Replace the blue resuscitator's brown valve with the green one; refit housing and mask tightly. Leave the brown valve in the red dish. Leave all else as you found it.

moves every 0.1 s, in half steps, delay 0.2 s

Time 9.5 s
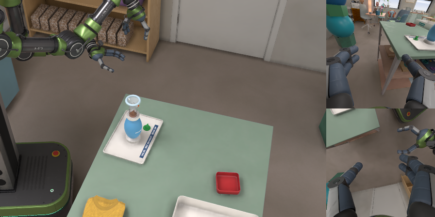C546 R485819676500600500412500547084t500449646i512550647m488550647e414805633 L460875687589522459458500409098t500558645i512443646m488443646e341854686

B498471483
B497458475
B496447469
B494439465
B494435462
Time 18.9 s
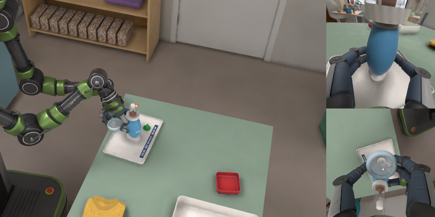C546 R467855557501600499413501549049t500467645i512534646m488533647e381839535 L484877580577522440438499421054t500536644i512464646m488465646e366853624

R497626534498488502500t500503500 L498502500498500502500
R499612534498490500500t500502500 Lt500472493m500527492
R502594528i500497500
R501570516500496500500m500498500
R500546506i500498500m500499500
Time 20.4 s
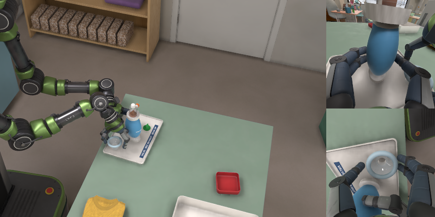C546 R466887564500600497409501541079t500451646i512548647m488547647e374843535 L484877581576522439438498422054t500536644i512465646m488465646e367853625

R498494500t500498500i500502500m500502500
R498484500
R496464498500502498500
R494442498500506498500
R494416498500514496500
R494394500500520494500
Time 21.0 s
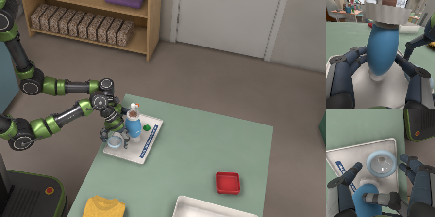C546 R466884564500600497409502541085t500448646i512550647m488550647e374843535 L484877581576522439438498422054t500536644i512465646m488465646e367853625

R500376504499528492500
R507368509499534492500
R521368518500540494500
R534374529502542494500
R549386540504544496500
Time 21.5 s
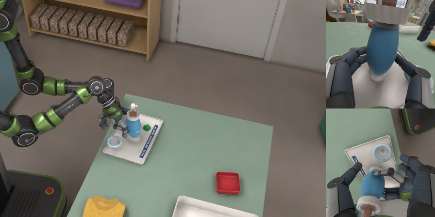C546 R466860565505600496418506557085t500448646i512550647m488550647e381838540 L484877581576522439438498422054t500536644i512465646m488465646e367853625

R560402549504544500500
R568428552506546504500
R570454550505546506500
R561488539505546506500
R546516528504546504500
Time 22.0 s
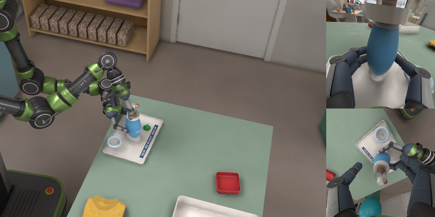C546 R478840574504600498441504580085t500448646i512551647m488550647e399818552 L484877581576522439438498422054t500536644i512465646m488465646e367853625

R525542514504548502500
R511558507502548500500
R502564500502544500500
R498562500502540500500t500503500i500497500m500497500
R496552498500532500500t500511500i500489500m500489500
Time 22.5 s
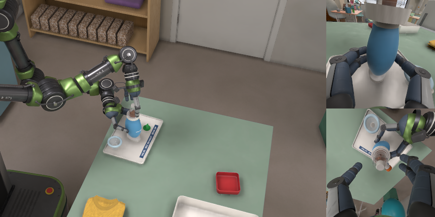C546 R486845580500600499472501596085t500448646i512551647m488550647e407804555 L484877581576522439438498422054t500536644i512465646m488465646e367853625

R496540498500524500500t500511500
R498524498t500511500i500489500m500489500
R498512498t500512500i500488500m500488500
R498504500t500501500i500499500m500499500
Rt500510498i500492499m500492499
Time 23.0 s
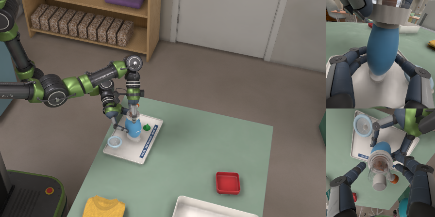C546 R486855580500600499491501600062t500460646i512539647m488539647e409800556 L484877581576522439438498422054t500536644i512465646m488465646e367853625

Rt500521494i500485496m500485496
Rt500534488i500474493m500474493
Rt500533488i500474493m500475493
Rt500534487i500472492m500473492
Rt500533488 L496502496
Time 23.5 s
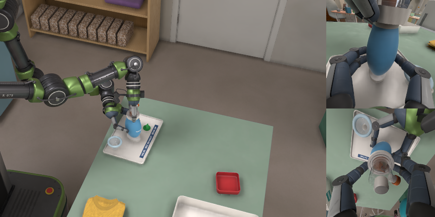C546 R486856580500600499491501600048t500467644i512533646m488532646e409800556 L484877581576522439438497421054t500536644i512465646m488465646e367853625

Rt500532488m500474492
Rt500532489i500473493m500475493
hold
R496498498500488500500t500531489i500474493
R496498500500464500500t500530490m500476493
R498498500500430500500
R496498500500396500500
R496498500500372500500
R496498500500360498500
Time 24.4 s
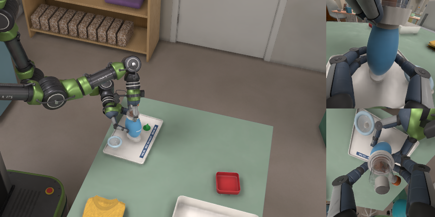C546 R486856580500600500468500595048t500467644i512533646m488532646e404809554 L484877581577522440439497421054t500536644i512465646m488465646e366853624

R498498498500358498500t500525493i500479495m500480495
R498498498500358498500t500522495i500482496m500483496
R500498498500370498500t500511498i500491499m500491499
R500498498500390498500t500501500i500499500m500499500
Rt500499500i500501500m500501500
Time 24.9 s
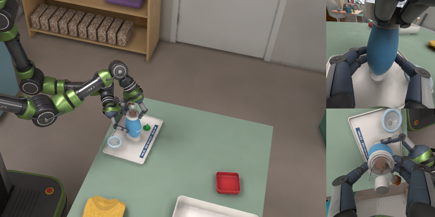C546 R486856580499600500403500524049t500467644i512533646m488532646e395825546 L484877581576522439438497421054t500536644i512465646m488465646e366853625

R500500498502490498500t500498500i500502500m500502500
R498500498502548500500t500497500i500503500m500503500
R496500498502596500500t500494500i500505500m500506500
R498498500500624500500i500506500m500506500
R498498498498638498500i500504500
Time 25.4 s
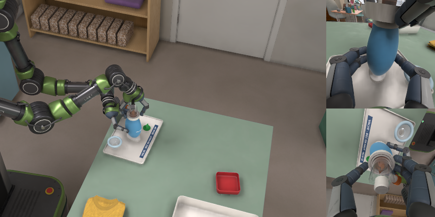C546 R486856580500600500400500503055t500464645i512537647m488535646e395825545 L484877581576522439438498421054t500536644i512465646m488465646e367853625

R498496498498640498500t500498501
R498498498498640500500
R498496498498628500500t500505501i500495500m500495500
R498496496498606500500
Ri500495500
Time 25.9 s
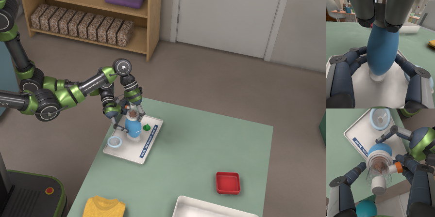C546 R486856580500600500448499585065t500459645i512541647m488541646e403811554 L484877581576522439438498422054t500536644i512465646m488465646e367853624

R496498498500506500500t500499500i500495500m500495500
R496498498500450500500i500495500m500495500
R498498500500404500500t500504499i500498500m500498500
R498498498500376500500t500517496i500490498m500490498
R498498498500364498500t500530491i500481495m500482495
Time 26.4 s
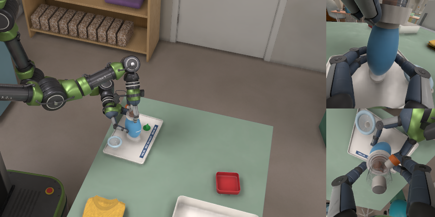C546 R486856580500600500465500594056t500461646i512534647m488533647e404810554 L484877581576522439438498422054t500536644i512465646m488465646e366853624

R498498498500360498500t500531490i500478494m500478494
R498496498500360498500t500523494i500483496m500483496
R500496498500372498500t500511498i500491498m500492498
R500496498500394498500t500499500i500500501m500500501
Rt500498500i500501500m500501500
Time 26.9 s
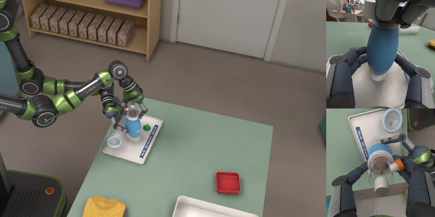C546 R486856580499600500402499522049t500466644i512533646m488532646e395825545 L484877581576522439438497421054t500536644i512465646m488465646e366853625

R500496498500494498500t500497500i500502500m500502500
R498498498500550498500t500496500i500503500m500503500
R496500498500596500500t500494501i500505500m500507500
R496500500500624500500i500506500
R498498500500636500500i500504500
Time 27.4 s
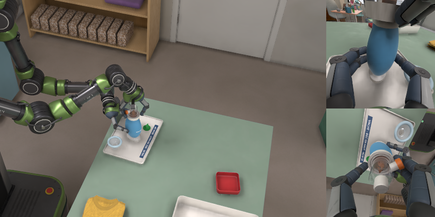C546 R486855580500600500400500503057t500462644i512537647m488536646e395825545 L484877581576522439438498421054t500536644i512465646m488465646e367853624

R498498498498640498500i500501500m500502500
R500496498498640498500
R498496498498628498500t500505500i500495500m500495500
R498496496498606498500
Rt500505500i500495500m500495500
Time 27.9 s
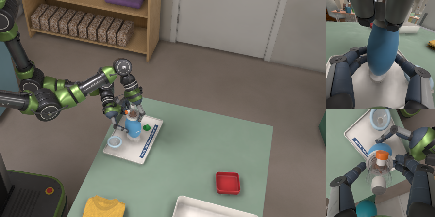C546 R486856580500600500448500585065t500458645i512541647m488541646e403811554 L484877581576522439438498422054t500536644i512465646m488465646e367853624

R496498496500506500500t500499500i500495500m500495500
R498498498500450500500i500495500m500495500
R498498500502404500500t500509499i500494499m500494499
R498498500500376500500t500523495i500486497m500486497
R498498498500364500500t500535489i500477494m500478494
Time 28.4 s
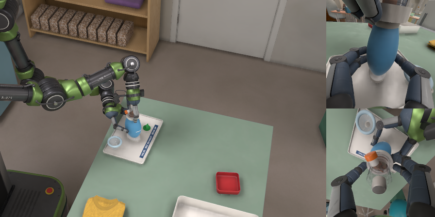C546 R486855580500600500465500594056t500461645i512534647m488533647e403810554 L484877581576522439438498422054t500536644i512465646m488465646e366853624

R498498498498360498500t500530490
R498498498500360498500t500526492i500478494m500480495
R498496498500372498500t500513497i500488498m500490498
R500496496500394498500t500499500i500499500m500500501 Li500522495m500527491
Rt500498500i500501500m500502500
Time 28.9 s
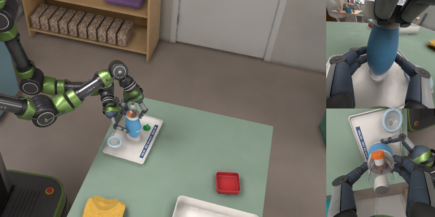C546 R486855580499600500402499522049t500466644i512533646m488531646e395825545 L484877581576522439438497421054t500536644i512465646m488465646e366853624

R500498498500494498500t500497500i500502500m500503500
R498498498500550498500t500496500i500503500m500503500
R496500500500596500500t500494501i500505500m500507500
R496498500500624500500i500506500
R498498500500636500500
